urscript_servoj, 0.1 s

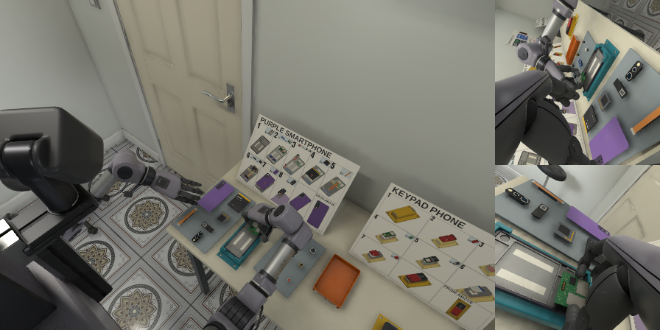R joints 38 0 66 -142 96 105, 573 -61 37, 0 2 -100, 14 99 2, 22, tips 15 21 108, 23 72 109, 5 44 65, -12 42 57, -27 39 52. L joints 12 33 117 -115 78 108, 469 189 143, 57 -1 -82, -10 99 -8, 96, tips 15 12 123, 26 -105 124, 5 -106 125, -16 -106 122, -40 -102 103. Torso joints 379. Base. Camera 142 -369 1021, 50 41 -76, 64 -77 1
servoj([0.6625, -0.0046, 1.1463, -2.4791, 1.6722, 1.8358]) # right
rq_move(196) # right
set_thumb([0.015, 0.021, 0.108]) # right
set_index([0.023, 0.072, 0.109]) # right
set_middle([0.005, 0.044, 0.065]) # right
set_ring([-0.012, 0.042, 0.057]) # right
set_little([-0.027, 0.039, 0.052]) # right
servoj([0.2124, 0.5701, 2.0496, -1.9985, 1.3580, 1.8845]) # left
rq_move(0) # left
set_thumb([0.015, 0.012, 0.123]) # left
set_index([0.026, -0.105, 0.124]) # left
set_middle([0.005, -0.106, 0.125]) # left
set_ring([-0.016, -0.106, 0.122]) # left
set_little([-0.040, -0.102, 0.103]) # left
set_torso([0.379])
set_base([0.000, 0.000, 0.0000])

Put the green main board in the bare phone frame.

servoj([0.6729, -0.0045, 1.1141, -2.4789, 1.6744, 1.8377]) # right
rq_move(236) # right
set_thumb([0.015, 0.024, 0.108]) # right
set_index([0.022, 0.068, 0.108]) # right
set_ring([-0.011, 0.041, 0.058]) # right
set_little([-0.027, 0.038, 0.053]) # right
